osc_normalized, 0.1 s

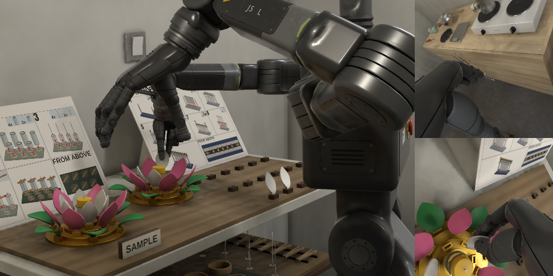R 546 -309 111, -3 25 -97, 15 -95 -26, 0, tips 15 39 124, 24 51 126, 7 53 125, -10 43 56, -22 42 51. L 243 424 316, 0 0 -100, -87 -50 0, 96, tips 15 12 123, 21 -106 124, 4 -106 125, -13 -107 122, -28 -104 102. Base. Camera -193 1332 504, 34 -92 -19, -94 -34 -3

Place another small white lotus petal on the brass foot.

[0.001, 0.001, -0.014, 0.000, 0.000, 0.000, 1.00, 0.000, 0.000, 0.000, 0.000, 0.000, 0.000, 0.000, 0.000, 0.000, 0.000, 0.000, 0.000, 0.000, 0.000, 0.000, 0.000, 0.000, 0.000, 0.000, 0.000, 0.000, -1.00, 0.000, 0.000, 0.000, 0.000, 0.000, 0.000, 0.000, 0.000, 0.000, 0.000, 0.000, 0.000, 0.000, 0.000, 0.000, 0.000, 0.000, 0.000]
